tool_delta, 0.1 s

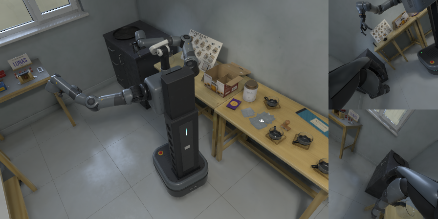R -335 992 1728, 0 100 0, -49 0 87, 80, tips 17 -2 124, 28 94 125, 6 95 125, -13 40 67. L -794 1107 1358, 8 99 10, -74 13 -66, 16, tips 17 -31 124, 25 -63 125, 6 -63 124, -13 -40 66. Base. Camera 2055, -8 69 72, 99 11 0

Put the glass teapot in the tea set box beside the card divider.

R455522523500500496486t500504500i499489500m500488500r500500500 L500500500500500500501t500501499i500501500m500500500r500500500
